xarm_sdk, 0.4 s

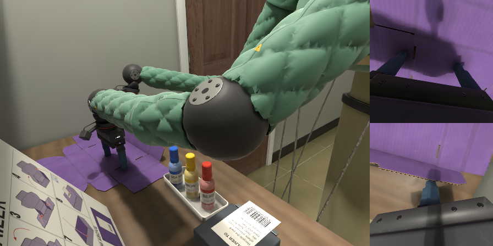R 748 -348 46, 27 18 -94, 85 -50 15, 0. L 778 -115 15, 1 0 -100, 54 -84 0, 109. Base. Camera 627 597 451, -13 -90 -42, -98 17 -6
right.set_servo_cartesian([747.7, -348.5, 46.2, 170.9, -17.0, 62.2])
right.set_gripper_position(0)
left.set_servo_cartesian([777.8, -115.4, 14.8, 180.0, -0.4, 32.8])
left.set_gripper_position(846)
base.move(0.0, 0.0, 0.0)

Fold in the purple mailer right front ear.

right.set_servo_cartesian([798.4, -370.3, 44.1, 180.0, -22.0, 32.6])
right.set_gripper_position(2)
left.set_servo_cartesian([775.7, -114.5, 6.2, 180.1, -0.1, 32.4])
left.set_gripper_position(850)
base.move(-0.1, 0.0, 0.0)
